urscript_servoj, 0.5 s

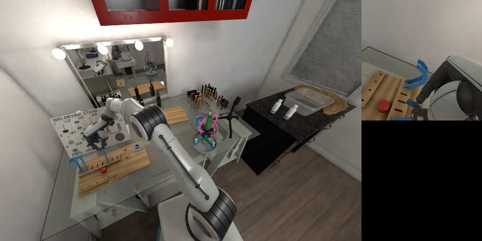R joints -26 50 64 28 78 -105, 600 458 152, -23 11 -97, 0 99 12, 2, tips 21 50 177, 22 83 178, 9 62 105, -14 57 94, -30 55 84. Torso joints 487. Base. Camera 20 130 801, 68 -25 -69, -34 -94 0
servoj([-0.4460, 0.8713, 1.1252, 0.4935, 1.3571, -1.8280])
rq_move(252)
set_thumb([0.021, 0.050, 0.177])
set_index([0.022, 0.083, 0.178])
set_middle([0.009, 0.062, 0.105])
set_ring([-0.014, 0.057, 0.094])
set_little([-0.030, 0.055, 0.084])
set_torso([0.487])
set_base([0.000, 0.000, 0.0000])

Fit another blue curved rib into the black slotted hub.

servoj([-0.4469, 0.8785, 1.1282, 0.4990, 1.3483, -1.8322])
rq_move(255)
set_thumb([0.021, 0.054, 0.177])
set_index([0.022, 0.080, 0.178])
set_ring([-0.014, 0.058, 0.093])
